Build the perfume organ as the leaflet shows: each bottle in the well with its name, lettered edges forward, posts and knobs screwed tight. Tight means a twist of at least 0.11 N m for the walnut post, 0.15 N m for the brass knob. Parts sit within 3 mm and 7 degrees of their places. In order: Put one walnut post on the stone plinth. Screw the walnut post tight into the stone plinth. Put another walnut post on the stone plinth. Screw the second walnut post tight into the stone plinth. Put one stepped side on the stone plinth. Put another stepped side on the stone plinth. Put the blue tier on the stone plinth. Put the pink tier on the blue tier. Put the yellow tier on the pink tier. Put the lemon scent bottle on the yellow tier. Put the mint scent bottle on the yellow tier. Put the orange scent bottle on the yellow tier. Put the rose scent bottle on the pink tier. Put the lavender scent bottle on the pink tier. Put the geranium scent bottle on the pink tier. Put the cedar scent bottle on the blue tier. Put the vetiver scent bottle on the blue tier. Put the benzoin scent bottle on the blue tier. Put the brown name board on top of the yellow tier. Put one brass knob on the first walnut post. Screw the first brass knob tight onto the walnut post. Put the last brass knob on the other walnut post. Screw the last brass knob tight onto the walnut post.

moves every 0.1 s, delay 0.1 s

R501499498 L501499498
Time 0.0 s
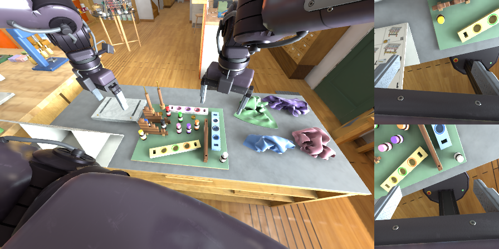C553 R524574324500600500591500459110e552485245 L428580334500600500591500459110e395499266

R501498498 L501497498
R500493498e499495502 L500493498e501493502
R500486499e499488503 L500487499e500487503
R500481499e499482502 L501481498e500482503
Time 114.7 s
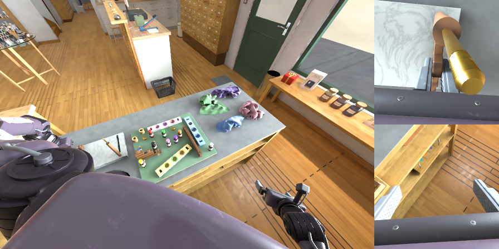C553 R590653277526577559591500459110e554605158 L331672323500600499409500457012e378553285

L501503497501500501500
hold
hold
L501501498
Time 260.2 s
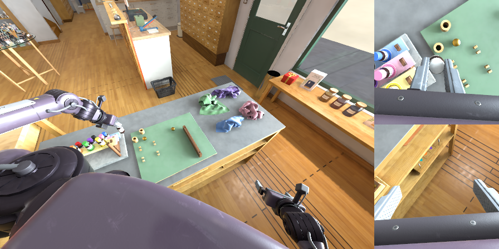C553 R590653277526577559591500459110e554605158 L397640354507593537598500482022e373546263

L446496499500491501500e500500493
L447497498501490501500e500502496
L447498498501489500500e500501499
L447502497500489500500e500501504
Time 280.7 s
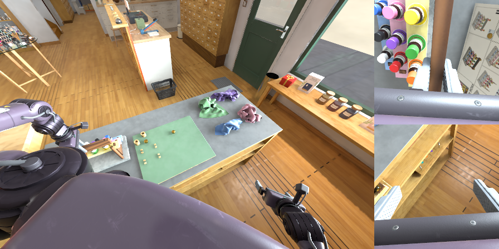C553 R590653277526577559591500459110e554605158 L364650321499600499543500410018e374542259

L500498499
hold
hold
hold
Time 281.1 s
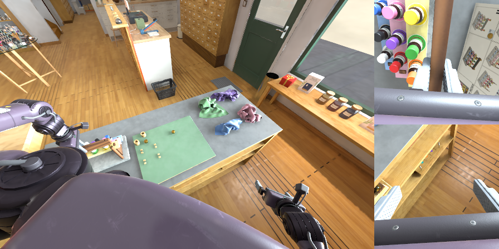C553 R590653277526577559591500459110e554605158 L364650321498600499543500410018e373542259

hold
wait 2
L500499498501500499500
L500501498502500499500
L500503498
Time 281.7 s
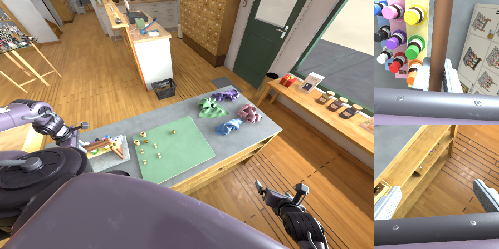C553 R590653277526577559591500459110e554605158 L364650321499600499543500410018e374542259

L500505498
L500507498
L500507498
L499507498
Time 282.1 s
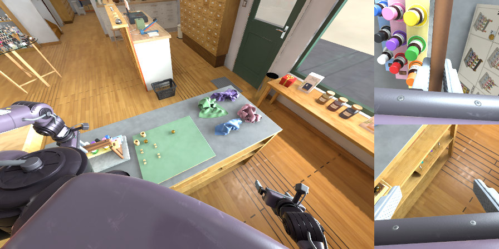C553 R590654277526577559591500459110e553605158 L363652321499600501543501410018e373542259

L499499499500500500500
L499499498500500499500
hold
hold
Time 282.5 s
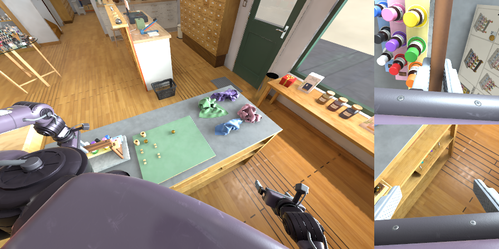C553 R590653277526577559591500459110e554605158 L364652321500600501543501410018e373542259

hold
hold
L499498497
L499498497500499499500
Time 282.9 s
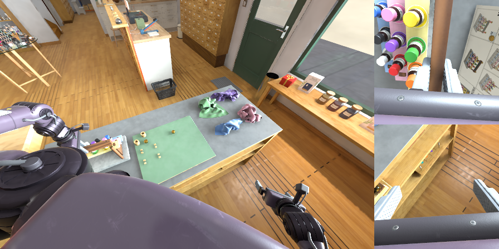C553 R590653277526577559591500459110e554605158 L364652321500600501543501410018e373542259

L499499497501499498500
L498498497501500497500
L499498497501500497500
L499500497
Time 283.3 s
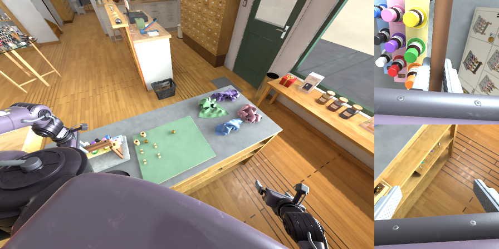C553 R590653277526577559591500459110e554605158 L364652321503600501543500410018e373542258

L499501497
L499502497500499500500
L499504497
L499505497
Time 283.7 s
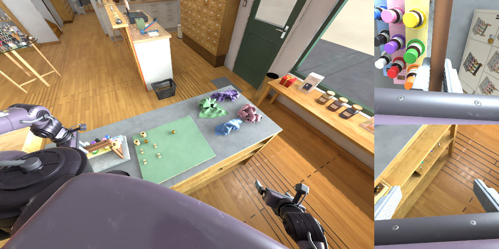C553 R590653277526577559591500459110e554605158 L364653321505600503543500410018e373542258

L499505497
L499504497
L499504497
L499505497
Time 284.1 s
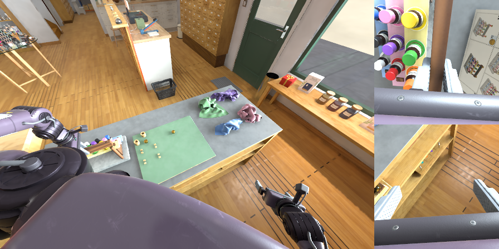C553 R590653277526577559591500459110e554605158 L364655321505600503544500410018e373543259

L499505497
L499504497
L499504497
L499504497
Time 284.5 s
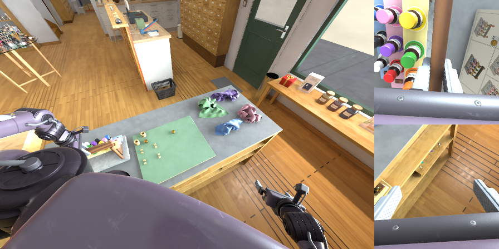C553 R590653277526577559591500459110e554605158 L364658321505600503544500410018e373543260

L499504497
hold
hold
L499500497
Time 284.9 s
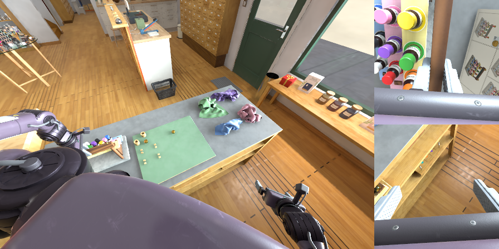C553 R590653277526577559591500459110e554605158 L364659321505600503544500410018e373544261

hold
L500499499500500500500
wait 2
L500498498
L501499499
hold
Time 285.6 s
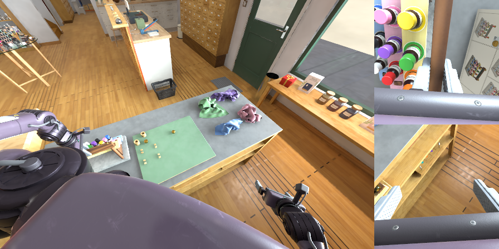C553 R590653277526577559591500459110e554605158 L364660321505600503543500410018e374544262

hold
hold
L500498499500500500512
L500499499
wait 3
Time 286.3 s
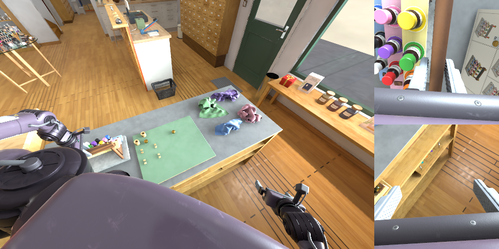C553 R590653277526577559591500459110e554605158 L364660321505600502543500410030e374544262

L501492498
L500481497500500501512
L500473498
L502470501500499500500
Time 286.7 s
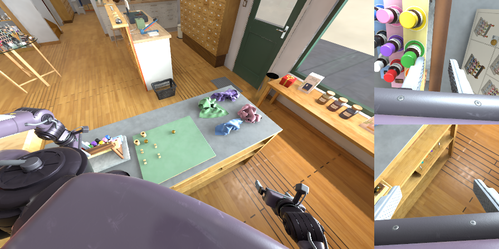C553 R590653277526577559591500459110e554605158 L364656321505600502543500410042e374543260

L505476510500497500500
L508486520500496500500
L512498530499494500500
L517507539499491500488
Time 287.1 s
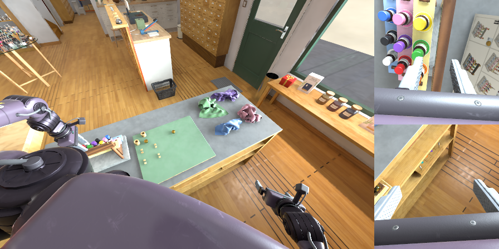C553 R590653278526576559591500459110e554605158 L365646326504600503547501412042e374541260

L524513541500488501500
L530518537500487501500
L534522529500487501510
L537526522500486501509
